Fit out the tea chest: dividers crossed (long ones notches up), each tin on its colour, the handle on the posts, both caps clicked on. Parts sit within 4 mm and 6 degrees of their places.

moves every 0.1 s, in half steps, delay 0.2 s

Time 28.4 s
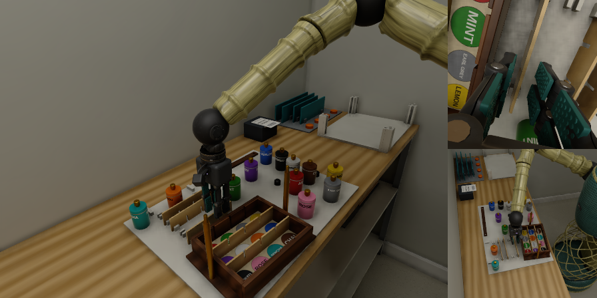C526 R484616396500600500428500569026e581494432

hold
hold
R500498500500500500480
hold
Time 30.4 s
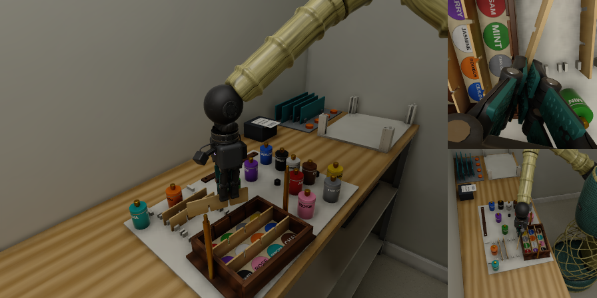C526 R494600390500600500470500595003e589477424

R532494482499538498500
R532494482499538498500
R532494482500538500500
R534496481500540500500e512466473
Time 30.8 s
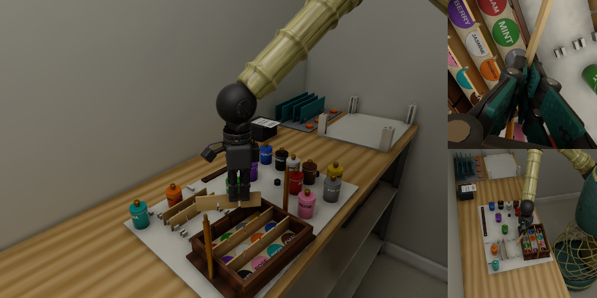C526 R501598386500600500499500600003e592469419

R532496480499540498500
R532496482499538498500
R532496482500538500500
R532494482500540500500
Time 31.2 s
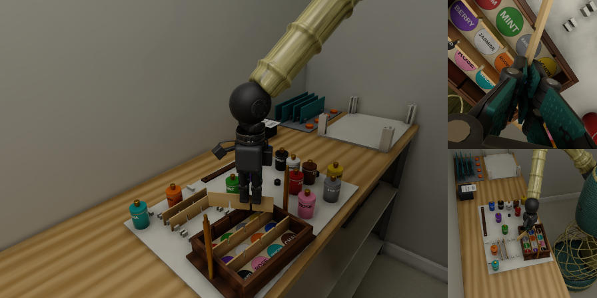C526 R507598383500600500525500597003e594463414

R532494482500540500500e513468464
R532496482500538500500
R532500482499538498500
R529504482499538498500
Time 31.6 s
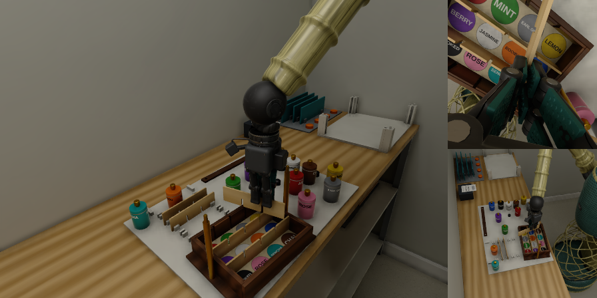C526 R515597379499600500555500583003e597454403

R526514484500536500500
R517526489500522500500
R508528497500508500500
R502520499
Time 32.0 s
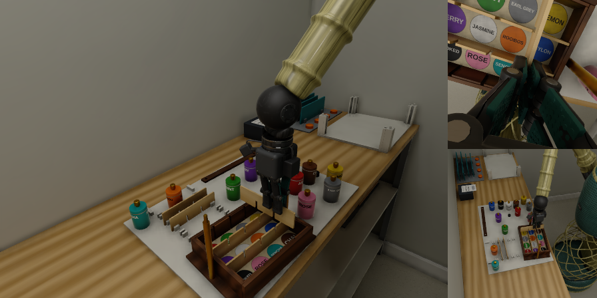C526 R520599376500600500573500568003e596450396

hold
hold
hold
hold
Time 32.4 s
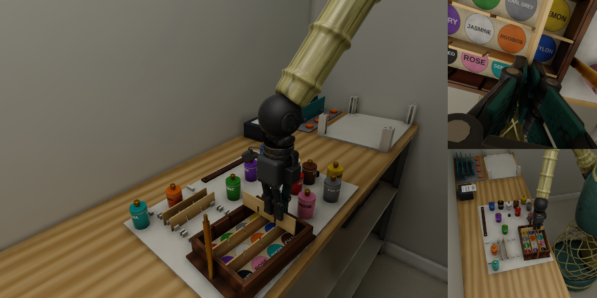C526 R521602375500600500574500567003e593450394

R501502502
R503504500
R502508499e498506507
R500510500e495506507
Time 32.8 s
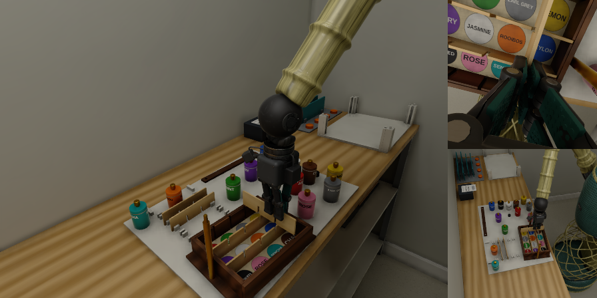C526 R521602375500600500574500567003e593450395

R498510501
R500510500
R500510497
R500512500
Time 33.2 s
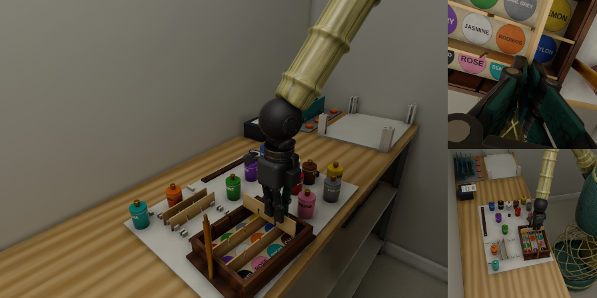C526 R521605375500600500574500567003e592452395

R500512500
R500510500
R500510500
R500510500
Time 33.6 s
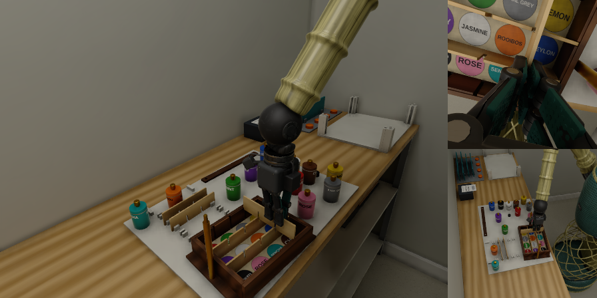C526 R521607375500600500574500567003e590452395

R500510500
R500510500
R500510500
R500510500
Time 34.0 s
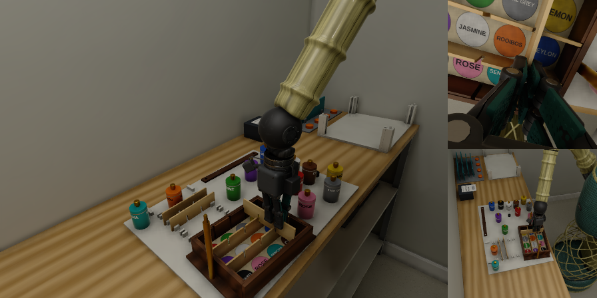C526 R521609375500600500574500567003e588453394

R500512500
R500512500
R500512500
R500500500
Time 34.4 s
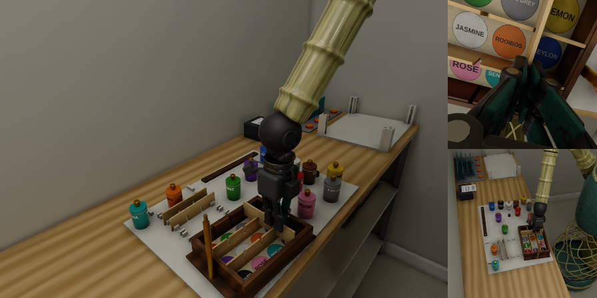C526 R521612375500600500574500567003e586454394

hold
hold
hold
hold
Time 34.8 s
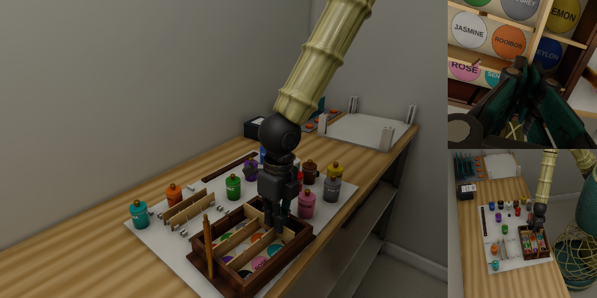C526 R521612375500600500574500567003e586454394

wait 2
R500502500
R500506500
R500510500
R500512500
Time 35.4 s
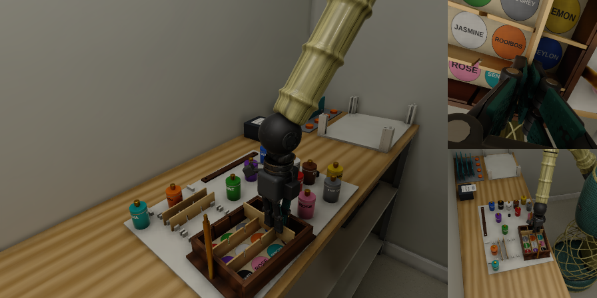C526 R521612375500600500574500567003e585455394

R500512500
R500512500
R500508500
hold
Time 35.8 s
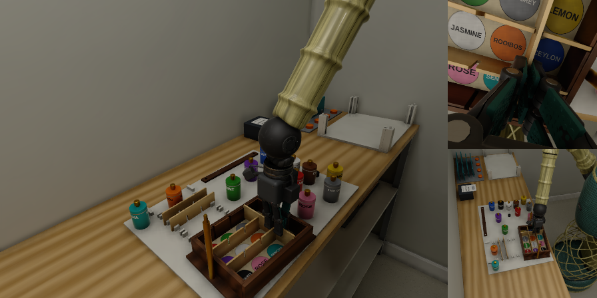C526 R521615375500600500574500567003e583456393

hold
R500500500500500500510
hold
hold
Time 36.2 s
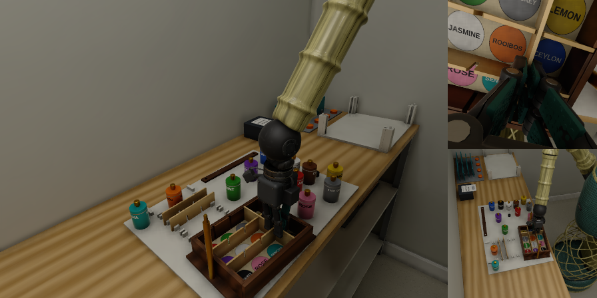C526 R521615375500600500574500567003e583456393

hold
hold
R500488500
R500472500
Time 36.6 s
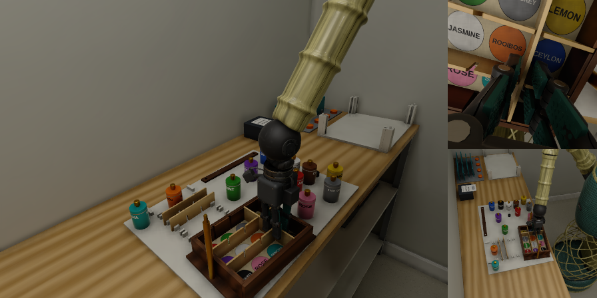C526 R521615375500600500574500567016e583456393

R496458501500504500500
R489448506500512500500
R478452515500522500500e527486504
R468464520500530500510
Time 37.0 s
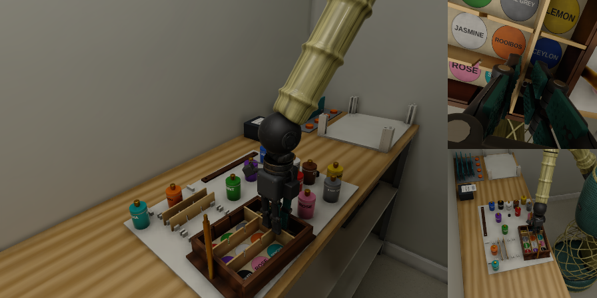C526 R520610376500600500575500567016e587453393

R460480527500536500500
R456492528500538500500
R454498529500538500500
R454502529500538500500
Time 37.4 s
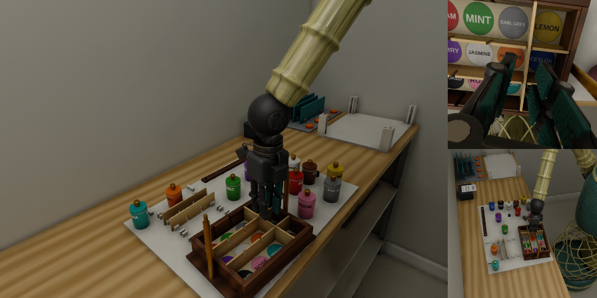C526 R513602381500600500588500547026e588452392

R454502529500538500500
R454502529500538500500e472516494
R456502528500538500500
R455502530500538503500
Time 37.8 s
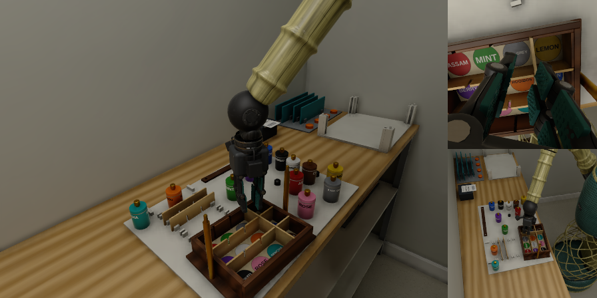C526 R504602386500600500597500523026e583454390

R455502530501536502500
R456502528500536500500
R456502528500538500500
R454502529501538502500
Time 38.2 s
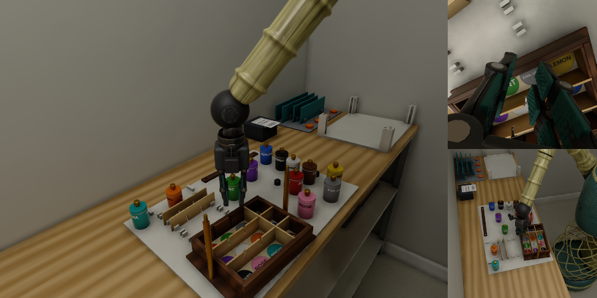C526 R494603393500600500600500492026e575459387

R454502529501538502500e470520491
R456502528500538500500
R457502529500536500500
R457502529501536502500e472524494
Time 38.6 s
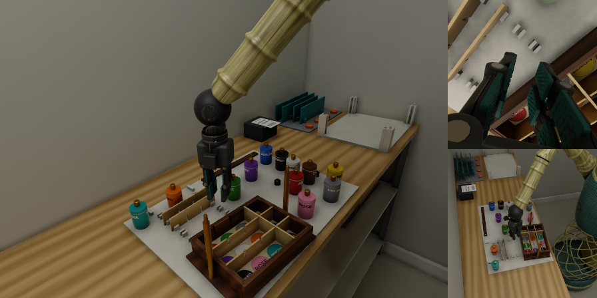C526 R485603398500600500594500467026e570462385

R456504528501538502500e479530512
R457510526500538500500e478534520
R469520522500528500500e483534526
R483528511501516502500e489528524
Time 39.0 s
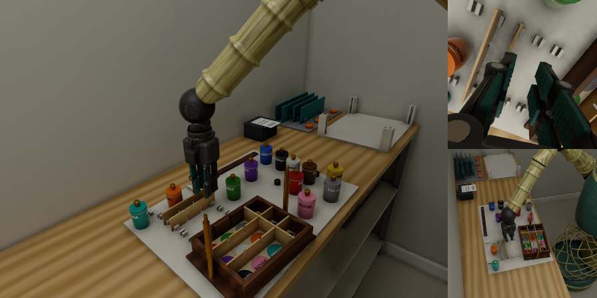C526 R474604405501600500579500439026e563470387

R494524502e493518513
Re497506502
hold
hold
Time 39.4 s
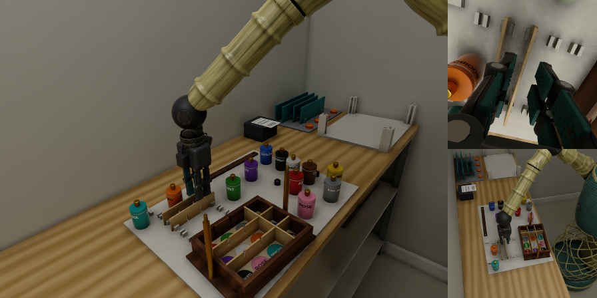C526 R471609408500600500573500431026e561474390

R500500500
hold
hold
R502500499
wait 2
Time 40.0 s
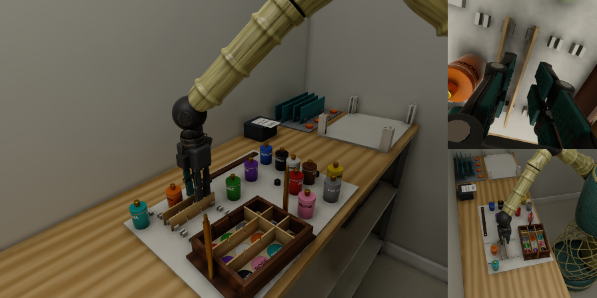C526 R471609408500600500573500431026e561474390

R501502502
R502516503500502500500
R504530502
R503538500
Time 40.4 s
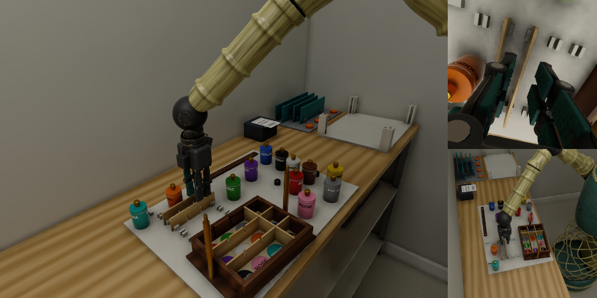C526 R471610408500600500572500431026e561474390

R502538499500500500494
R502526499
R500510500
hold
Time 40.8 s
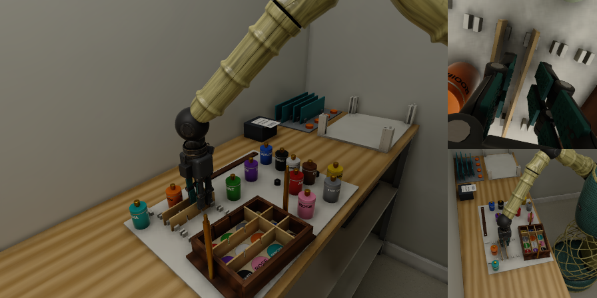C526 R472618408500600500572500431022e558477391

R500500500500500500480
hold
hold
hold
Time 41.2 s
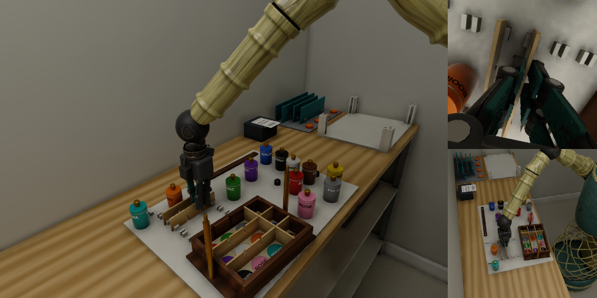C526 R471618408500600500572500431003e558478391

R500496500
R500482500
R502464499
R506448495500498500500
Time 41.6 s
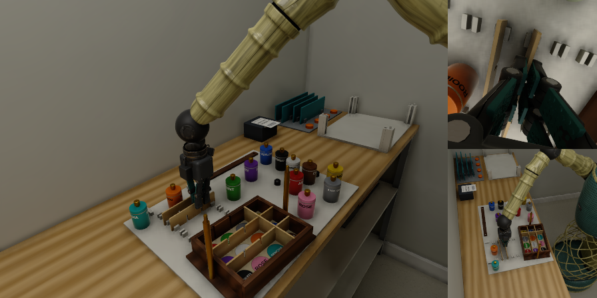C526 R471617408500600500572500431003e558477390

R510442490500492500500e530466502
R512448486500478500500e533470510
R516460485499466498500
R519470479499462498500
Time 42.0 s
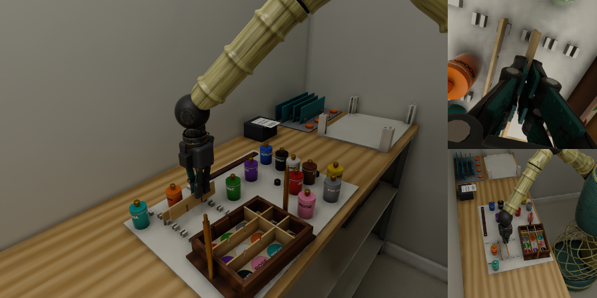C526 R473607407500600501575501434003e562472390

R523476474500462500500
R526482472500460500500
R528486470500460500500
R529492469500462500500e526486517
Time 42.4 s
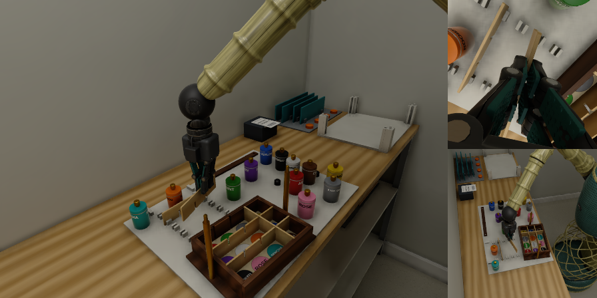C526 R478600401500600500592500461003e570466392

R529494469499462498500
R529496469499460498500
R529496469500460500500
R529494469500462500500
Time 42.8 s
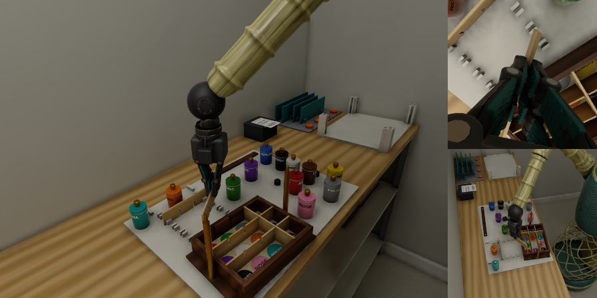C526 R484599395500600500599500490003e576463395

R529494469500462500500
R529496469500462500500e522494518
R529496469499460498500e522496521
R529496469499460498500e519496518
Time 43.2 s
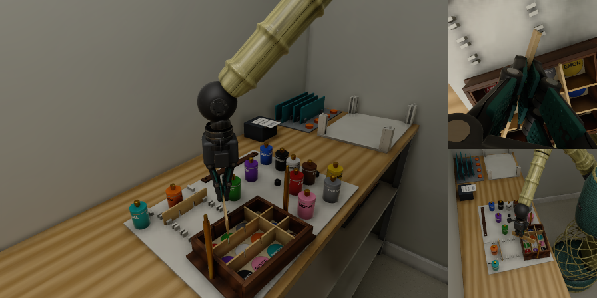C526 R491598388499600500598501519003e581460398

R531496468500462500500e520496515
R530496466500462500500e520496515
R529496469500462500500e518498516
R526504472502460499500e511504517
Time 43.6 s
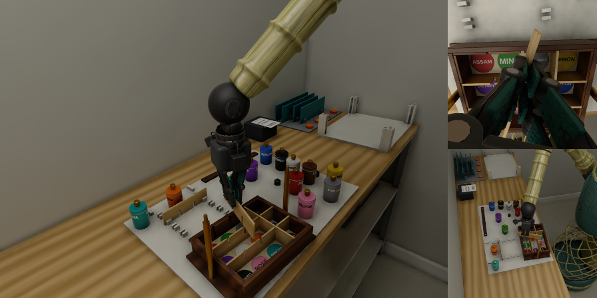C526 R497597382499600500588500547003e585459401

R523514474500464500500
R515526483499478498500
R508530494499492498500
R503522498
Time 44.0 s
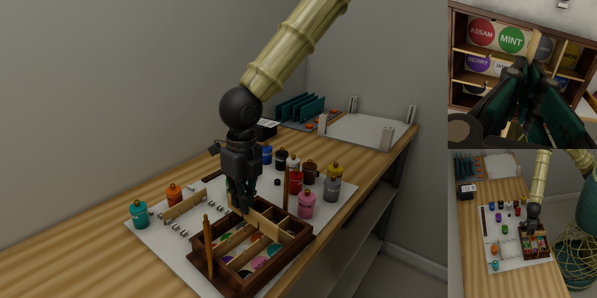C526 R501599377499600500575500566003e587460403

hold
hold
hold
R497500500
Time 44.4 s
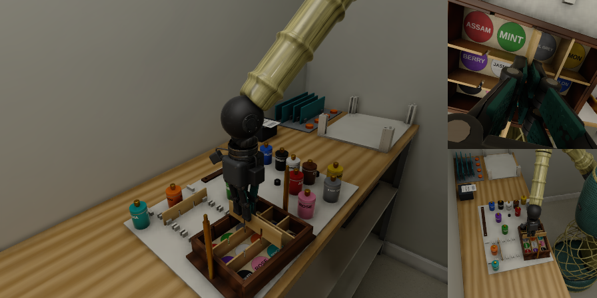C526 R502602376500600500574500567003e585461404

R497502500
R498504501
R498506501
R498510501
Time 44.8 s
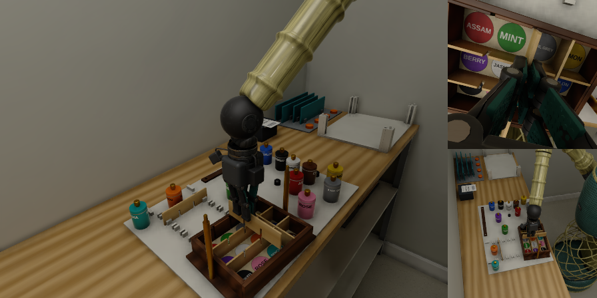C526 R502603376500600500574500567003e584462404

R500512500
R500512497
R500510497
R500510500
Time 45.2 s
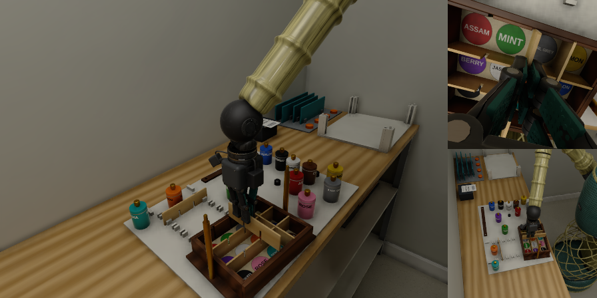C526 R502605376500600500574500567003e583463403

R500496500
R500492500
hold
hold
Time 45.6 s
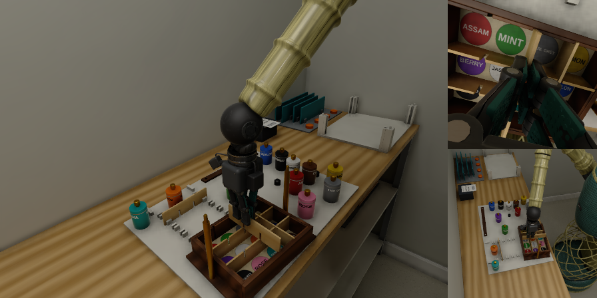C526 R502605376500600500574500567003e583462403

hold
hold
R500502500
R500506500
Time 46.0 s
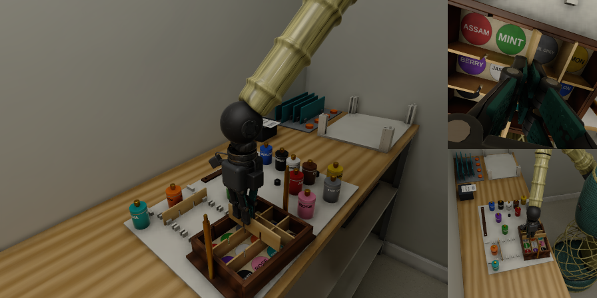C526 R502605376500600500574500567003e583463403

R500510500
R500510500
R500510500
R500512500
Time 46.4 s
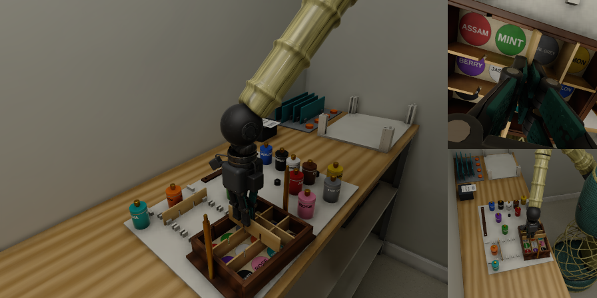C526 R502607376500600500574500567003e581463403

R500512500
R500510500
R500510500
R502512499
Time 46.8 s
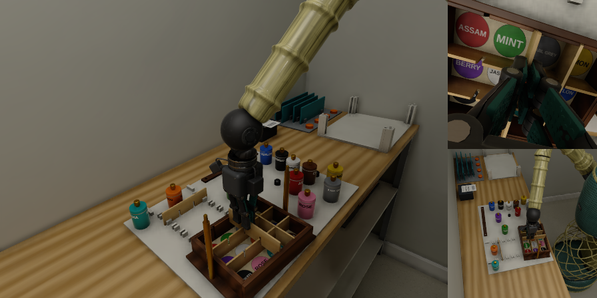C526 R502610376500600500574500567003e580464403

R499512498
R499510498
R500510500
R502512499
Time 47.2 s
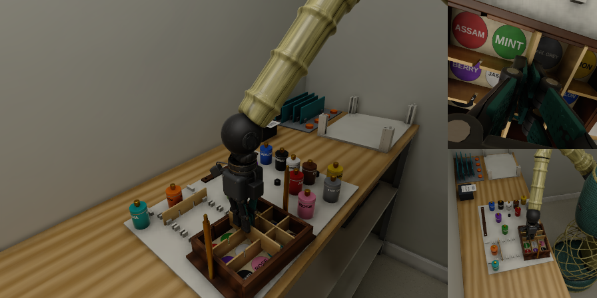C526 R501612376500600500574500567003e579465402

R502512499
R500512500
R500510500e494506502
Re498504504
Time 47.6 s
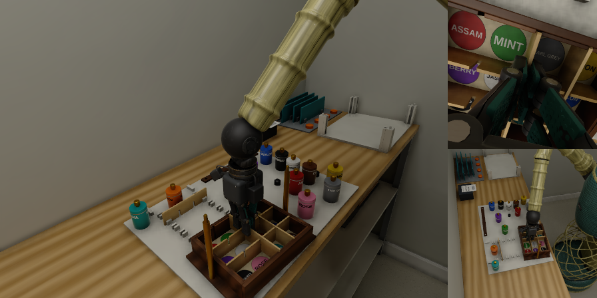C526 R502615376500600500574500567003e577466402

hold
hold
hold
R500500500500500500510
hold
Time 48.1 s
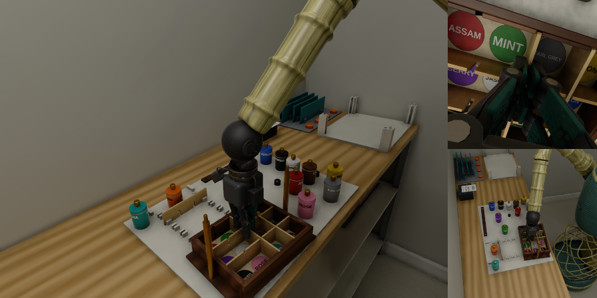C526 R502615376500600500574500567003e576467402

hold
hold
R500498500
R500486500
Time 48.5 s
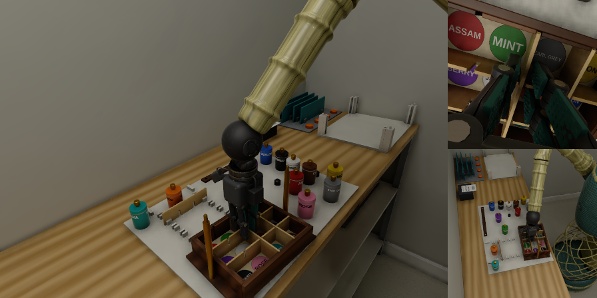C526 R502615376500600500574500567016e576467402

R500470500
R497456502500494500500
R492452509500488500500e531490519
R485458517500478500500e528502532
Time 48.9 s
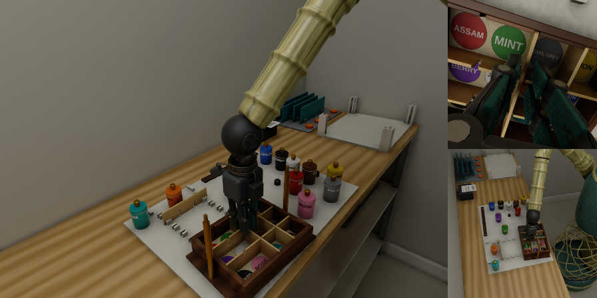C526 R502611377500600500574500567016e578465402

R481468525500468500500e521516539
R475480530500462500500e514526543
R473490534502462499500e505532542
R472496532500462500500
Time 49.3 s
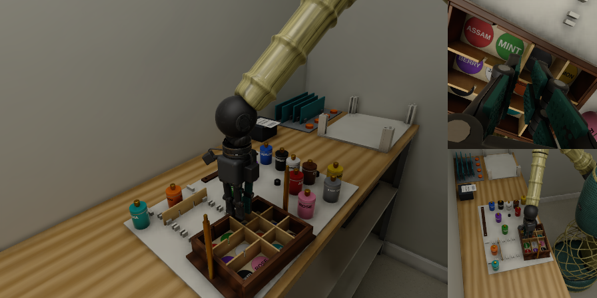C526 R497602382500600500557500582016e585467411

R472502532500462500500
R472502535501462502500
R472502535501462502500
R472502532500462500500e499538534
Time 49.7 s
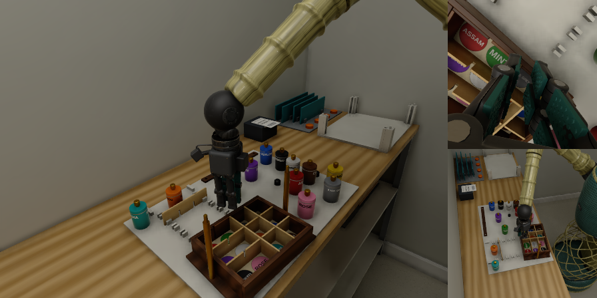C526 R492602388500600500535500594016e585473417

R472502532501462502500e498540532
R473502534501462502500
R473502534500462500500
R472502535500464500500
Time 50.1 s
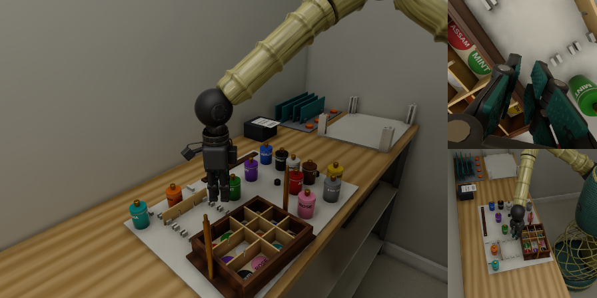C526 R485603396500600500503500600016e584483426

R470504534501464502500
R470502534501462502500e493534521
R473502534502462499500e493538521
R473502534501462502500e494534518
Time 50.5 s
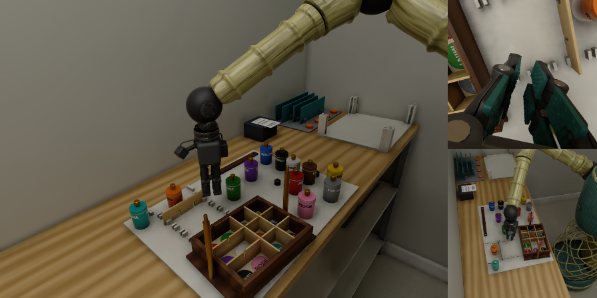C526 R479603404500600500475500597016e583490430

R472502532501462502500e494532515
R473500534501462502500e491532515
R473502534500462500500e490534513
R472506532500462500500e489536512
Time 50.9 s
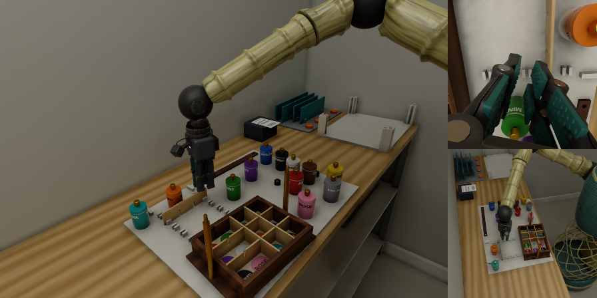C526 R473604411500600500449500586016e581498434

R475514530501464502500e487536510
R482522519501474502500
R490526510501486502500
R497520502
